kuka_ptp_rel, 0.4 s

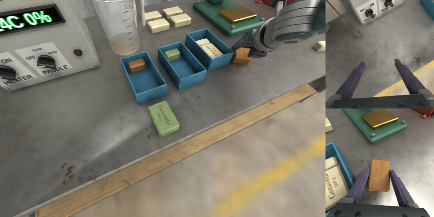R joints 33 52 -68 65 8 -40 -84, 418 -457 31, 55 -44 -71, -63 -77 0, 54. L joints 3 64 -7 110 -114 71 -6, 351 316 159, 37 -17 -91, -44 -90 -1, 80. Torso joints 726. Camera 161 -28 315, 47 -21 -86, -42 -91 0

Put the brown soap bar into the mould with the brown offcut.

R: PTP_REL {A1 1.68, A2 9.15, A3 0.26, A4 15.87, A5 5.02, A6 -6.02, A7 -4.09}
R: GRIP(44.2)
